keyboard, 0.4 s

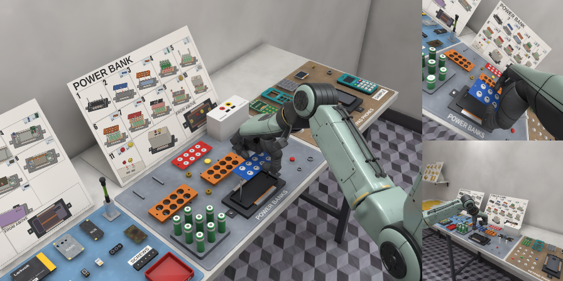R 88 742 808, 0 100 0, -75 0 67, 24, tips 22 26 129, 22 86 130, 8 52 84, -13 50 74. Base. Camera 1665, -2 64 77, 100 3 0

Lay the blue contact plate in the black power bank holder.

> a1 f8 w1 i1 q1 l2 x15
